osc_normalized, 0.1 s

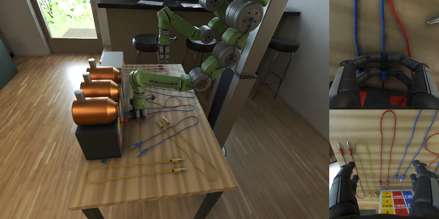R 352 -163 188, 0 0 -100, 0 100 0, 126, tips 18 -74 147, 18 74 147, -18 74 147, -18 -74 147. L 527 218 -2, 4 1 -100, -22 98 0, 9, tips 19 14 130, 18 -11 130, -18 -14 131, -18 13 131. Base. Camera 515 921 672, -14 -74 -66, -99 13 6

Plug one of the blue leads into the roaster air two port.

[0.000, 0.000, 0.000, 0.000, 0.000, 0.000, -1.00, 0.000, 0.000, 0.000, 0.000, 0.000, 0.000, 0.000, 0.000, 0.000, 0.000, 0.000, 0.000, 0.000, 0.000, 0.000, 0.000, 0.000, 0.000, 0.98, 0.000, -0.008, -0.001, 0.000, 0.006, 0.000, 0.000, 0.000, 0.000, 0.000, 0.000, 0.000, 0.000, 0.000, 0.000]
